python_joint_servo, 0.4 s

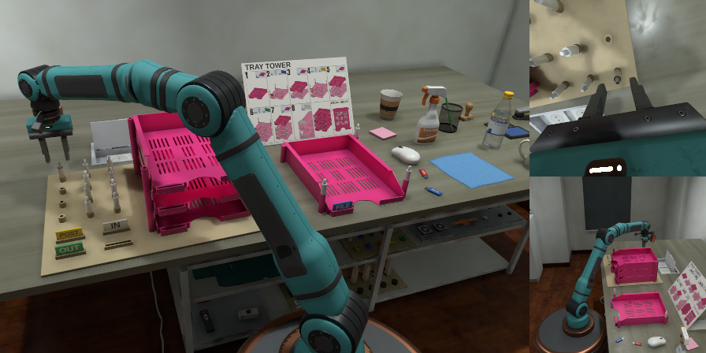R joints -35 30 71 0 79 43, 786 511 93, 0 0 -100, 14 99 0, 42. Camera -483 514 734, 75 -41 -52, -46 -89 4
arm.servo_j([-0.614, 0.525, 1.238, -0.002, 1.376, 0.757])
arm.gripper.move(0.042)

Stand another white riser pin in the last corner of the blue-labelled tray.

arm.servo_j([-0.613, 0.526, 1.266, -0.002, 1.347, 0.756])
